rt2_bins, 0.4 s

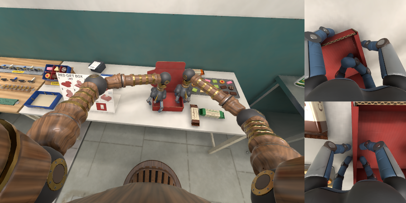R 712 -191 872, 0 -1 -100, 67 75 0, 46, tips 0 -31 179, 33 -2 179, 1 34 180, -31 0 179. L 657 33 878, -3 22 -97, -51 84 21, 42, tips 0 39 181, 89 -2 179, 0 -22 178, 27 1 113. Base. Head 5 55. Camera 103 6 1683, 57 5 -82, 9 -100 0

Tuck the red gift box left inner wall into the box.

0 126 127 162 128 128 128 192 128 128 128 122 133 126 125 123 125 128 128 128 125 128 164 128 128 128 198 128 129 129 134 136 127 128 127 127 129 128 124 128 128 128 128 128
